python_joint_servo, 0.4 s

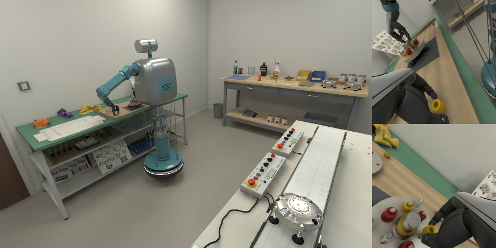R joints 57 18 -87 104 17 -93 94, 431 -32 105, 0 0 -100, 99 -17 0, 8, tips 15 30 125, 16 62 126, 6 44 68. L joints 6 66 -36 103 92 -43 -62, 322 308 33, -1 0 -100, -35 94 1, 22, tips 15 -21 125, 15 -72 126, 6 -44 74. Torso joints 410. Base. Camera -1534 1245 739, 62 -67 -41, -75 -66 -4
right.servo_j([0.989, 0.307, -1.511, 1.814, 0.305, -1.630, 1.633])
right.gripper.move(0.008)
right.move_thumb(0.015, 0.030, 0.125)
right.move_index(0.016, 0.062, 0.126)
right.move_middle(0.006, 0.044, 0.068)
left.servo_j([0.107, 1.155, -0.634, 1.800, 1.600, -0.750, -1.083])
left.gripper.move(0.022)
left.move_thumb(0.015, -0.021, 0.125)
left.move_index(0.015, -0.072, 0.126)
left.move_middle(0.006, -0.044, 0.074)
torso.move(0.410)
base.move(0.000, 0.000, 0.000)

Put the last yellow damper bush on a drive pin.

right.servo_j([0.959, 0.301, -1.529, 1.768, 0.271, -1.585, 1.639])
right.gripper.move(0.000)
right.move_thumb(0.015, 0.037, 0.123)
right.move_index(0.016, 0.055, 0.124)
left.servo_j([0.105, 1.154, -0.633, 1.798, 1.606, -0.748, -1.090])
left.move_middle(0.006, -0.044, 0.073)
